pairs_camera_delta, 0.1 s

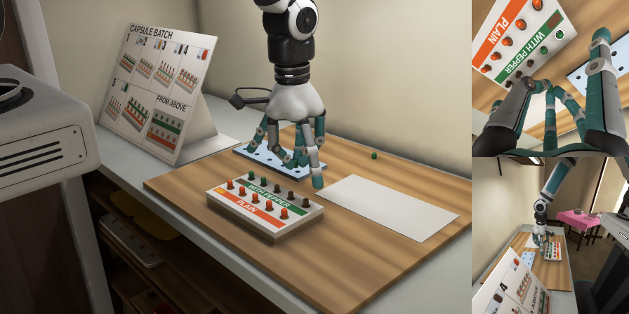R 108 5 864, 8 91 42, 84 -29 46, 7, tips 0 -12 146, 97 -31 142, 7 9 146, -6 10 146, -98 -32 141. Base. Camera 451, -8 -91 -41

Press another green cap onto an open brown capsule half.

position x=-29 y=+2 z=-27 rotation rx=-0.5 ry=-3.8 rz=-1.2 grip=-7 thumb thumb_x=+0 thumb_y=+8 thumb_z=-5 index index_x=+4 index_y=-1 index_z=-3 middle middle_x=-5 middle_y=-6 middle_z=-4 ring ring_x=+5 ring_y=-7 ring_z=-5 little little_x=+5 little_y=+1 little_z=+3 | base forward=+0 left=+0 turn_left=+0.0
